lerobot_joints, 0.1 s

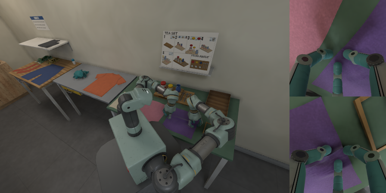R joints 93 -2 -106 80 -121 98 -10, 497 60 17, 8 -13 -99, -46 -88 8, 27, tips 0 -23 147, 18 10 147, -18 11 147. L joints 81 49 -92 125 -136 117 39, 380 246 16, -9 13 -99, 100 5 -8, 22, tips 0 21 146, 17 -9 147, -15 -9 146. Torso joints 269. Base. Camera -35 -350 892, 27 70 -66, 88 -46 -13
{"right_j1.pos": 92.6, "right_j2.pos": -2.4, "right_j3.pos": -105.7, "right_j4.pos": 80.2, "right_j5.pos": -120.7, "right_j6.pos": 97.9, "right_j7.pos": -9.9, "right_grip.pos": 19, "right_thumb_x.pos": 0.0, "right_thumb_y.pos": -22.9, "right_thumb_z.pos": 146.7, "right_index_x.pos": 17.5, "right_index_y.pos": 10.3, "right_index_z.pos": 147.1, "right_middle_x.pos": -17.9, "right_middle_y.pos": 11.4, "right_middle_z.pos": 146.9, "left_j1.pos": 81.3, "left_j2.pos": 49.4, "left_j3.pos": -91.5, "left_j4.pos": 124.5, "left_j5.pos": -135.8, "left_j6.pos": 116.9, "left_j7.pos": 39.2, "left_grip.pos": 16, "left_thumb_x.pos": 0.0, "left_thumb_y.pos": 20.7, "left_thumb_z.pos": 146.0, "left_index_x.pos": 16.6, "left_index_y.pos": -9.0, "left_index_z.pos": 146.7, "left_middle_x.pos": -15.5, "left_middle_y.pos": -9.2, "left_middle_z.pos": 146.3, "t1.pos": 268.8, "forward.pos": 0.0, "left.pos": 0.0, "turn_left.pos": 0.0}

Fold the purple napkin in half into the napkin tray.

{"right_j1.pos": 92.4, "right_j2.pos": -2.7, "right_j3.pos": -105.8, "right_j4.pos": 79.8, "right_j5.pos": -120.5, "right_j6.pos": 98.0, "right_j7.pos": -10.0, "right_grip.pos": 13, "right_thumb_x.pos": 0.0, "right_thumb_y.pos": -18.0, "right_thumb_z.pos": 146.6, "right_index_x.pos": 13.3, "right_index_y.pos": 7.7, "right_index_z.pos": 146.9, "right_middle_x.pos": -13.9, "right_middle_y.pos": 7.8, "right_middle_z.pos": 146.9, "left_j1.pos": 81.2, "left_j2.pos": 49.0, "left_j3.pos": -91.6, "left_j4.pos": 124.1, "left_j5.pos": -135.8, "left_j6.pos": 116.8, "left_j7.pos": 39.2, "left_grip.pos": 12, "left_thumb_x.pos": 0.0, "left_thumb_y.pos": 17.4, "left_thumb_z.pos": 146.8, "left_index_x.pos": 13.6, "left_index_y.pos": -7.9, "left_index_z.pos": 146.6, "left_middle_x.pos": -13.4, "left_middle_y.pos": -7.6, "left_middle_z.pos": 146.8, "t1.pos": 268.6, "forward.pos": -0.1, "left.pos": -0.1, "turn_left.pos": 0.0}
